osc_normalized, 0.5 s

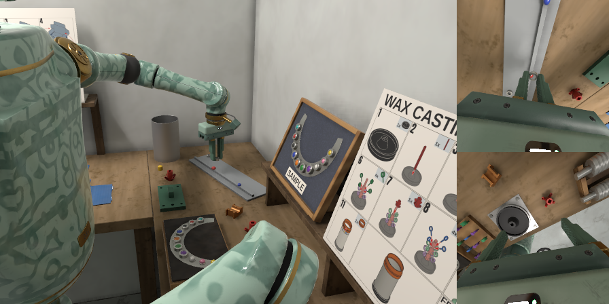R 456 -341 962, 0 0 -100, -8 -100 0, 110. L 396 545 895, 0 0 -100, -84 -55 -1, 17. Base. Camera 417 -593 1394, 1 92 -39, 100 -1 1

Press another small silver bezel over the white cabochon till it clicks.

[0.000, 0.000, 0.000, 0.000, 0.000, 0.000, -1.00, -0.066, -0.717, -0.001, 0.000, 0.000, 0.000, 1.00, 0.000, 0.000, 0.000]
